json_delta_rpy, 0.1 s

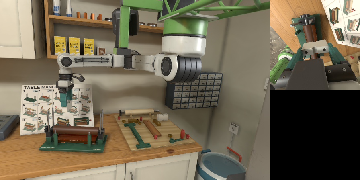R 727 431 1125, 0 -1 -100, 98 -20 0, 79. Base. Camera -210 300 1423, 94 -25 -23, -24 -97 6

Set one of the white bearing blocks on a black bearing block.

{"arm": {"position": {"x": -0.1, "y": 18.8, "z": 11.1}, "rotation": {"roll": 0.2, "pitch": -0.1, "yaw": -0.2}, "grip": 0.73}}
